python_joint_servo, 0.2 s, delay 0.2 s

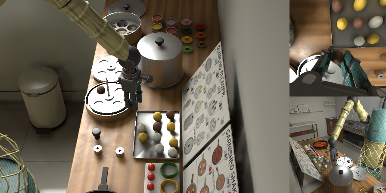R joints 124 2 -5 89 6 -35 27, 823 -285 88, 1 0 -100, -59 -81 -1, 33. Torso joints 744. Camera 621 -1546 1348, 14 70 -70, 97 -24 -5
arm.servo_j([2.166, 0.035, -0.088, 1.560, 0.103, -0.603, 0.463])
arm.gripper.move(0.033)
torso.move(0.744)

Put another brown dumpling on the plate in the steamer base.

arm.servo_j([2.226, -0.027, -0.083, 1.693, 0.168, -0.537, 0.567])
